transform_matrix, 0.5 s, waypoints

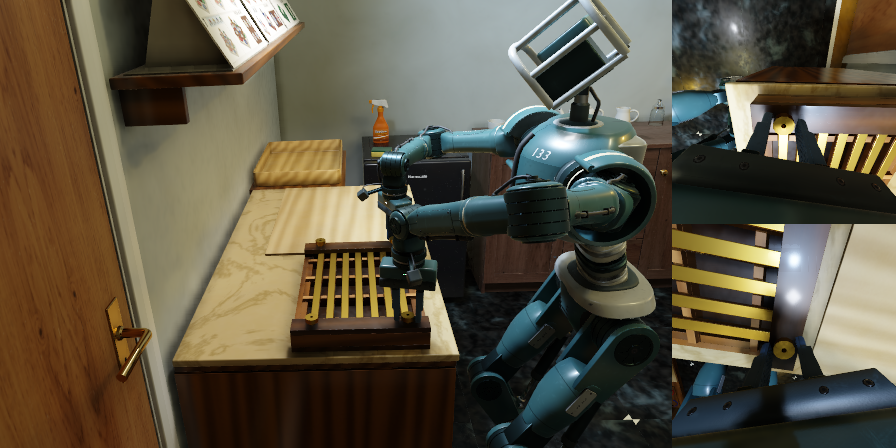R 417 -157 74, 0 0 -100, 39 -92 0, 33. L 416 222 74, 1 0 -100, 98 -20 1, 33. Base. Camera 511 1215 708, 4 -92 -39, -100 -3 -4
right matrix: 0.921 0.390 0.001 0.417 0.390 -0.921 -0.002 -0.157 0.000 0.002 -1.000 0.074; gripper: 0.033
left matrix: 0.200 0.980 0.009 0.416 0.980 -0.200 0.000 0.222 0.002 0.009 -1.000 0.074; gripper: 0.033
base: 0.000 0.000 0.000

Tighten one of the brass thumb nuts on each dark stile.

right matrix: 0.756 0.654 0.000 0.417 0.654 -0.756 -0.002 -0.157 -0.001 0.002 -1.000 0.074; gripper: 0.021
left matrix: -0.107 0.994 0.007 0.416 0.994 0.107 0.003 0.222 0.002 0.007 -1.000 0.074; gripper: 0.021
